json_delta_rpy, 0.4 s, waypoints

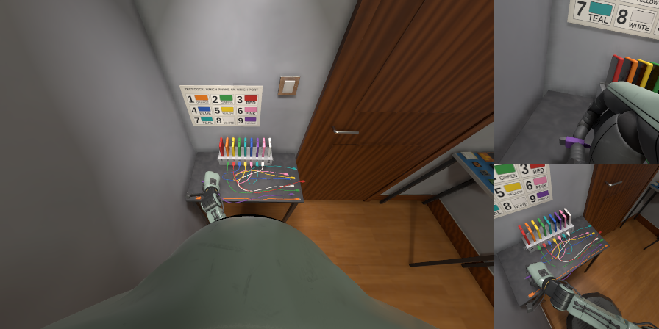R 557 249 818, 30 42 -86, 95 -19 25, 0, tips 22 43 128, 25 65 131, 8 54 75, -14 52 68. Base. Camera 102 2 1644, 58 1 -82, 2 -100 0

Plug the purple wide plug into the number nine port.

{"arm": {"position": {"x": -0.7, "y": 9.8, "z": -28.2}, "rotation": {"roll": 0.2, "pitch": 0.1, "yaw": 0.1}, "thumb": {"thumb_x": 1.3, "thumb_y": 6.8, "thumb_z": -2.9}, "index": {"index_x": 1.0, "index_y": -7.0, "index_z": -4.0}, "middle": {"middle_x": 0.0, "middle_y": -0.8, "middle_z": 0.6}, "ring": {"ring_x": 0.0, "ring_y": -0.7, "ring_z": 0.4}}, "base": {"forward": 0.4, "left": 0.0, "turn_left": 0.0}}
